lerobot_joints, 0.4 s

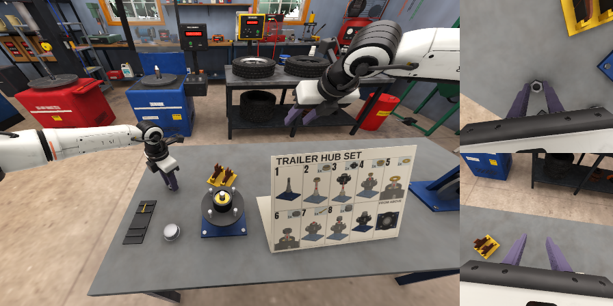R joints 124 49 -113 106 -98 67 58, 583 -241 1082, 57 0 -82, 0 -100 0, 50. L joints 90 33 -110 77 -86 70 1, 541 217 820, 0 0 -100, -67 -74 0, 35. Torso joints 362. Base. Camera 153 -4 1338, 74 -3 -67, -5 -100 0
{"right_j1.pos": 123.7, "right_j2.pos": 49.4, "right_j3.pos": -113.5, "right_j4.pos": 105.9, "right_j5.pos": -98.0, "right_j6.pos": 66.8, "right_j7.pos": 58.1, "right_grip.pos": 39, "left_j1.pos": 89.6, "left_j2.pos": 33.1, "left_j3.pos": -110.0, "left_j4.pos": 76.9, "left_j5.pos": -85.8, "left_j6.pos": 70.3, "left_j7.pos": 1.2, "left_grip.pos": 28, "t1.pos": 362.4, "forward.pos": 0.0, "left.pos": 0.0, "turn_left.pos": 0.0}

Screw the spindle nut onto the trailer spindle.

{"right_j1.pos": 123.8, "right_j2.pos": 49.5, "right_j3.pos": -113.5, "right_j4.pos": 106.1, "right_j5.pos": -98.0, "right_j6.pos": 66.8, "right_j7.pos": 58.1, "right_grip.pos": 39, "left_j1.pos": 91.1, "left_j2.pos": 33.5, "left_j3.pos": -109.6, "left_j4.pos": 78.6, "left_j5.pos": -85.4, "left_j6.pos": 71.6, "left_j7.pos": 3.3, "left_grip.pos": 16, "t1.pos": 362.5, "forward.pos": 0.0, "left.pos": 0.1, "turn_left.pos": 0.0}
